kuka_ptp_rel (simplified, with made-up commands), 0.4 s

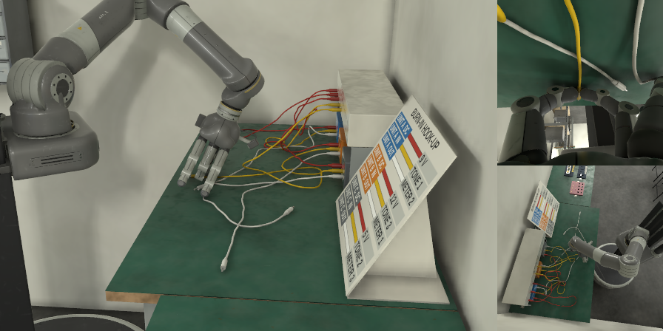R joints -37 60 -69 117 24 93 33, 411 -89 7, -38 16 -91, -53 -84 7, 3, tips 0 -16 158, 30 125 156, 0 10 161, -30 125 157. Torso joints 677. Base. Camera -120 -1391 560, 43 83 -35, 89 -46 0

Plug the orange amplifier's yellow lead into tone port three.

PTP_REL {A1 0.02, A2 -0.25, A3 -0.17, A4 -0.15, A5 -0.40, A6 0.21, A7 0.06}
GRIP(0.0)
SET_thumb({thumb_x 0.0, thumb_y 0.9, thumb_z -1.6})
SET_index({index_x 0.0, index_y -7.1, index_z 5.5})
SET_middle({middle_x 0.0, middle_y -4.9, middle_z -3.9})
SET_ring({ring_x 0.0, ring_y -6.3, ring_z 5.4})
